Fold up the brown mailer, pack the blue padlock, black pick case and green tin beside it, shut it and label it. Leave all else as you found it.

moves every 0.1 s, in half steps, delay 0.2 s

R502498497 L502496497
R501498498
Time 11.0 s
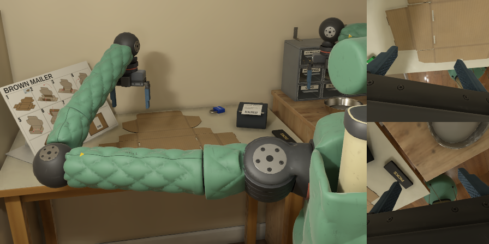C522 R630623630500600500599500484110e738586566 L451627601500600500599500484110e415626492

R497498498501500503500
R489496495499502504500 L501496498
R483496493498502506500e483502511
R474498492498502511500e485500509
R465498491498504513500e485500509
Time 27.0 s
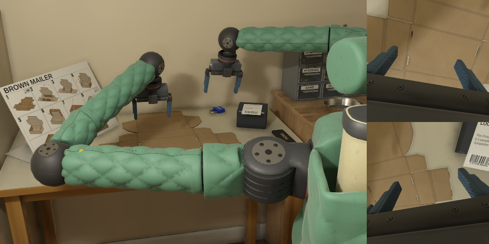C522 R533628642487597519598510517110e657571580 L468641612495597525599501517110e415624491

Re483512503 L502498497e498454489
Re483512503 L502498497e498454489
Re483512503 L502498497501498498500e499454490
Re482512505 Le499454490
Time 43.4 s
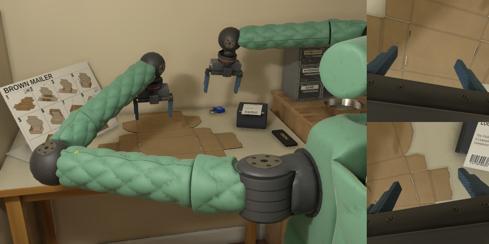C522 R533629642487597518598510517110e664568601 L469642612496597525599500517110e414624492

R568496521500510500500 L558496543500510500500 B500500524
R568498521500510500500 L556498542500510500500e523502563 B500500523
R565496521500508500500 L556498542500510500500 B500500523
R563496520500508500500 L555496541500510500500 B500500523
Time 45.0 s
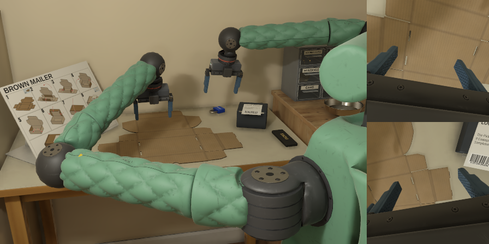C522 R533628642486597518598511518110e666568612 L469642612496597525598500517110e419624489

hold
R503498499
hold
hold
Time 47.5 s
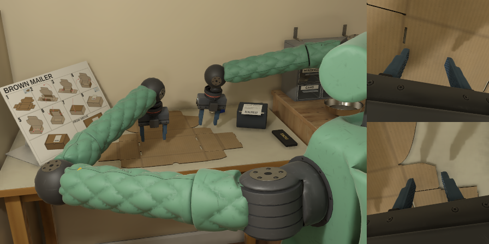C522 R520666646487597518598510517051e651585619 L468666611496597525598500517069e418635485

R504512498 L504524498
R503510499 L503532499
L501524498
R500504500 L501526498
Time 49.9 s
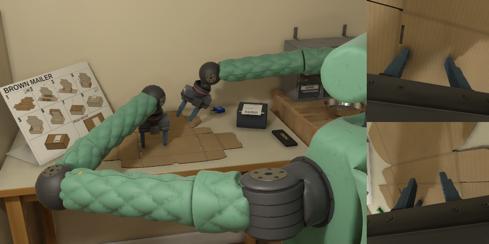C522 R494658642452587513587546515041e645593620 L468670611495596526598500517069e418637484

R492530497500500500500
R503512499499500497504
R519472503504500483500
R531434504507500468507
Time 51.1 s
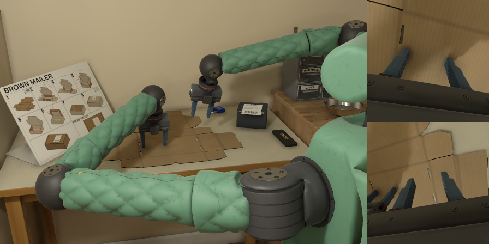C522 R521648621483594530598512518051e651569613 L468670611495596527598500517069e418637484

R614550506501500498500e594528507
R599560513e583540509
R563564510e546542511
R528560504e509536511
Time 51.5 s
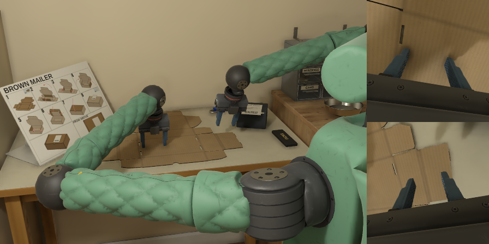C522 R541658622484593532598511518051e671572613 L468670611495596527598500517069e418637484

R507544500
R501526498
R501516498
R501512498
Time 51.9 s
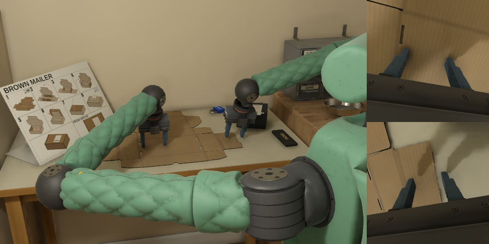C522 R545668623484594531598511518051e673578615 L468670611495596526598500517069e418637484

R500506500
hold
hold
R500454500e502482494
R494412506e506466487
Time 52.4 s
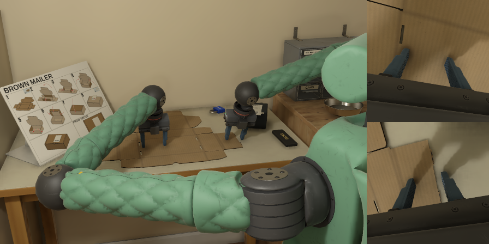C522 R545669623485594532598510517051e673578615 L468670611495596527598500517069e418637484

R465418532496500499500e476480496
R435462562489500498500e438508510
R418480577487500498500e421520515
R417486579487498498500e414528515
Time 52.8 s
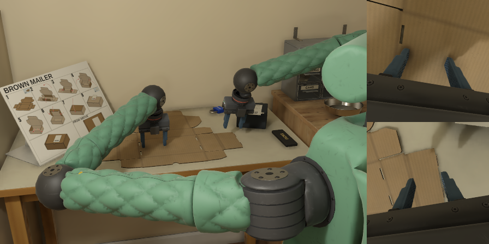C522 R540656628485595529598510517051e668574614 L468670611495596527598500517069e418637484

R431512565489498498500e421538515
R449542548491500499500e432546515
R470558528
R490554508
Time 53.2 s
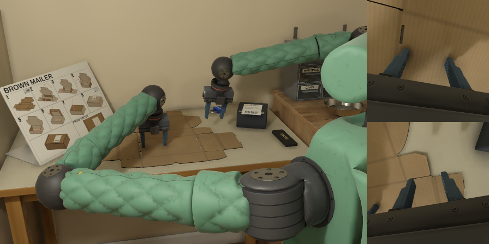C522 R523657644487597519598510517051e652580617 L468670611495596526598500517069e418637484

R501542498
R501524498
R503512499
hold
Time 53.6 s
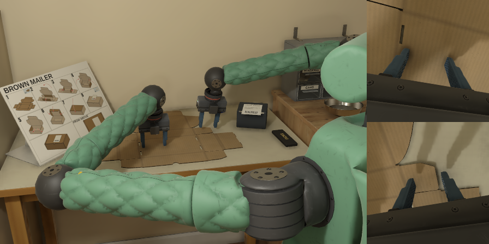C522 R520668646486597518598511516051e650585619 L468670611495596526598500517069e418637484

hold
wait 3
R500500500
hold
hold
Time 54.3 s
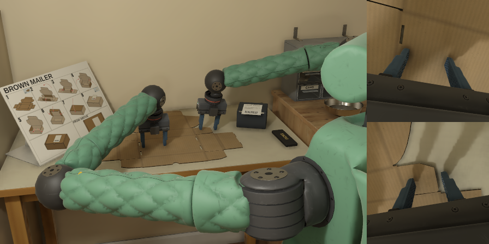C522 R520669646486597518598511517051e650586619 L468670611495596527598500517069e418637484

hold
R492504497501498498500
R486508496502498497500
R488504497
R492500497
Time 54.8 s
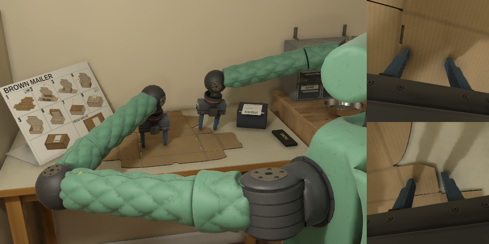C522 R519670646488597519598509517051e648586619 L468670611495596527598500517069e418637484

R497498498
hold
hold
R497484498498500506500e502504501
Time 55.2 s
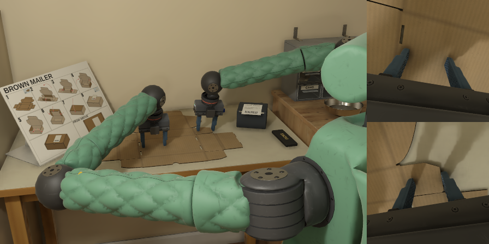C522 R518670645488597519598508517051e646586619 L468670611495596526598500517069e418637484

R494466498497500515500e516500501
R488448497494500527500
R480440494493498536500
R469442492492498541500
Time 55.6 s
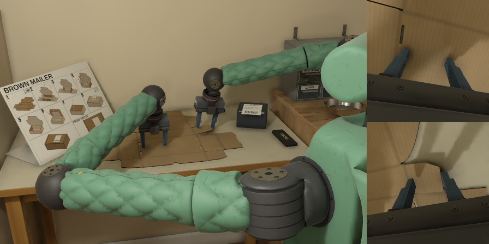C522 R517664645479596517597518517052e651585618 L468670611495596526598500517069e418637484

R461450491493500539500
R453460491495500530500e501522506
R446470488497500519500
R439486486
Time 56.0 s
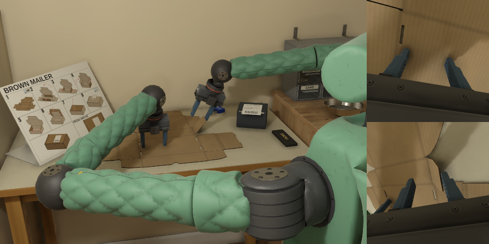C522 R507653644454588513588544516051e658589620 L468670611495596526598500517069e418637484

R437506487501500503494
R443528489e434520502
R454546489501500498490e440524501
R471552493e453530502
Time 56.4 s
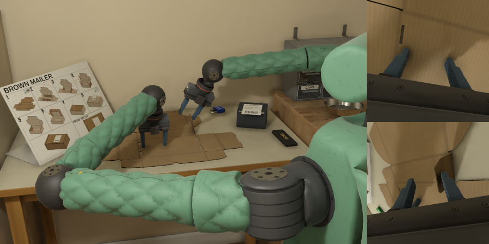C522 R495656641452587513587546516041e647591620 L468670611495596526598500517069e418637484

R480550494
R489532498
R503510499499500497503
R519472503504500483500
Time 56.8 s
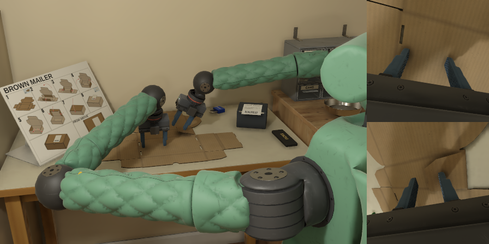C522 R491665640453587513588545516041e641595620 L468670611495596526598500517069e418637484

R534438503507500468510e468444483
R538412494507500464500e463424476
R546410478507500464500e472424474
R565440452512502474500e510436481
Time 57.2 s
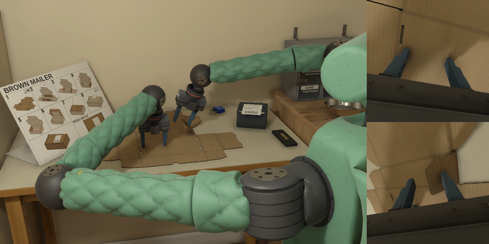C522 R496654640470594516595528517050e637583617 L468670611495596527598500517069e418637484

R583478428516502487500e547450488
R596496417517502492500e560456489
R600502422516502494500e563462489
R607518451512502496500e574484496
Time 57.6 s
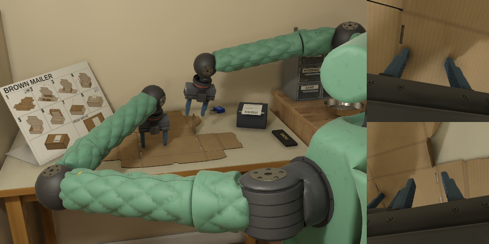C522 R515647624483594528598512518050e646569613 L468670611495596527598500517069e418637484

R614534484e589510504
R615552507e595528508
R601560514e583538509
R564562511
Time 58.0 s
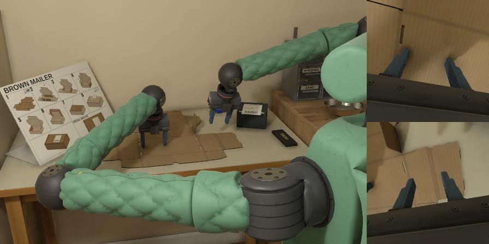C522 R538656622484593532598511518050e666568612 L468670611495596527598500517069e418637484

R527558503
R507546500
R501528498
R501518498
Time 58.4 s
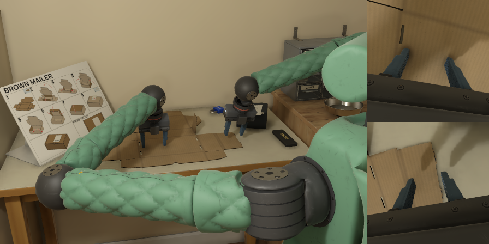C522 R544667623484594531598511518050e672575614 L468670611495596526598500517069e418637484

R501512498
R500504500
hold
hold
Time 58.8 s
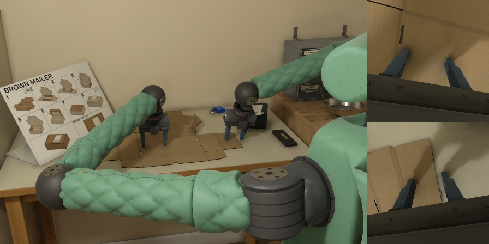C522 R544669623484594532598510518050e672577615 L468670611495596527598500517069e418637484

R491504499e482502502
R483502496
R482500498
R489498498
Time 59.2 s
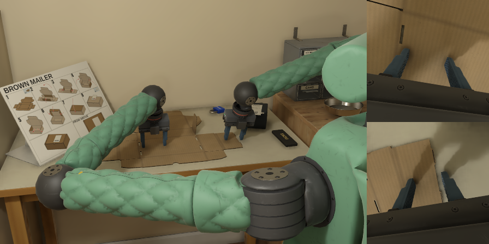C522 R543669622485594532598510518051e670576615 L468670611495596527598500517069e418637484

R496496499
R498494499
R498486499
R497474498502500504500
